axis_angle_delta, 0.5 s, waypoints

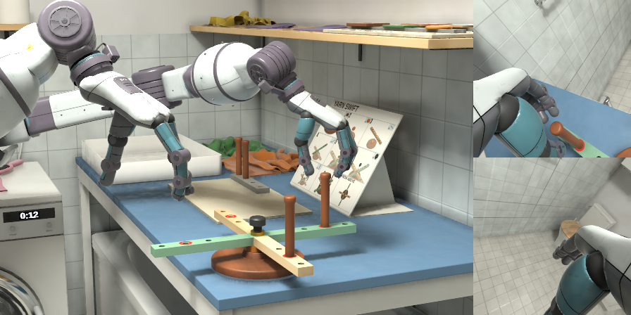R 640 -610 291, 0 0 -100, 87 -49 0, 119, tips 21 -14 152, 30 130 154, 6 130 155. L 963 -96 203, 1 0 -100, -98 18 -1, 41, tips 21 -27 153, 34 -89 155, 9 -89 155. Camera 795 -1773 547, -1 98 -19, 100 1 -1

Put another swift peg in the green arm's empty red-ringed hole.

right position: 0.0 0.0 0.0; thumb: 0.0 0.0 0.0; index: 0.0 0.0 0.0; middle: 0.0 0.0 0.0
left position: -2.6 10.3 3.9; rotation: 0.27 0.53 0.81 0.1; gripper: 4.2; index: 0.0 0.0 0.0; middle: 0.0 0.0 0.0
